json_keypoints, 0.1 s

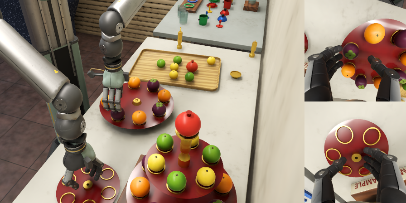R 604 -333 845, 0 0 -100, -5 100 0, 43, tips 0 -32 145, 23 29 146, 0 29 146, -23 29 146. L 452 -66 918, 0 -1 -100, -56 83 -1, 65, tips 0 42 145, 23 -40 146, 0 -41 147, -23 -40 146. Base. Camera 1129 -557 1585, -55 55 -63, 71 70 0
{"right": {"points": [604.2, -332.9, 965.4, 605.3, -364.3, 845.3, 602.0, -301.1, 845.4], "thumb": [0.0, -31.9, 144.8], "index": [23.0, 29.1, 146.5], "middle": [0.0, 29.1, 146.5], "ring": [-23.0, 29.1, 146.4]}, "left": {"points": [451.6, -65.7, 1037.7, 428.3, -31.2, 917.4, 475.4, -101.7, 918.0], "thumb": [0.0, 41.9, 144.8], "index": [23.0, -40.2, 146.3], "middle": [0.0, -40.5, 146.6], "ring": [-23.0, -39.7, 146.0]}, "base": [0.0, 0.0, 0.000]}

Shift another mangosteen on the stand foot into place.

{"right": {"points": [604.3, -332.7, 965.4, 605.5, -364.3, 845.4, 602.1, -301.2, 845.4], "thumb": [0.0, -31.4, 144.7], "index": [23.0, 28.8, 146.8], "middle": [0.0, 28.8, 146.8], "ring": [-23.0, 28.8, 146.8]}, "left": {"points": [437.4, -55.3, 1047.9, 419.1, -16.3, 927.6, 455.8, -95.7, 928.1], "thumb": [0.0, 43.8, 144.8], "index": [23.0, -41.9, 146.3], "middle": [0.0, -41.5, 146.6], "ring": [-23.0, -41.5, 146.0]}}
